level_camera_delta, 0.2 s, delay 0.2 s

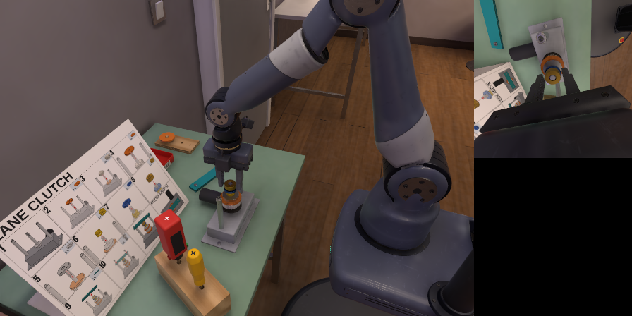R -33 585 607, 1 100 0, 95 -1 -31, 37. Base. Camera 1533, -2 64 77, 100 3 0

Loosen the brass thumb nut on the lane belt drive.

R500500501500548500463 B500500500
